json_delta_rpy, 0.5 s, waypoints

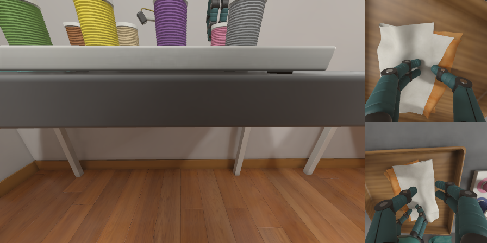R 578 -82 98, 5 -1 -100, -100 -2 -5, 36, tips 0 -27 145, 12 26 146, -12 26 146. L 634 50 24, -2 -1 -100, 95 32 -2, 20, tips 0 19 145, 12 -18 147, -12 -18 147. Base. Head 0 23. Camera 176 0 3, 92 0 -39, 0 -100 0

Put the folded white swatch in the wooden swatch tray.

{"right": {"position": {"x": 0.2, "y": 0.0, "z": -0.1}, "grip": 0.29, "thumb": {"thumb_x": 0.0, "thumb_y": -0.5, "thumb_z": -0.1}, "index": {"index_x": 0.0, "index_y": 0.6, "index_z": 0.0}, "middle": {"middle_x": 0.0, "middle_y": 0.1, "middle_z": -0.1}}, "left": {"position": {"x": 4.5, "y": 1.7, "z": -0.9}, "rotation": {"roll": 0.0, "pitch": -0.1, "yaw": 0.0}, "grip": 0.02, "thumb": {"thumb_x": 0.0, "thumb_y": -8.9, "thumb_z": 0.1}, "index": {"index_x": 0.0, "index_y": 9.6, "index_z": 0.1}, "middle": {"middle_x": 0.0, "middle_y": 8.8, "middle_z": 0.1}}, "base": {"forward": 0.0, "left": 0.1, "turn_left": 0.0}}
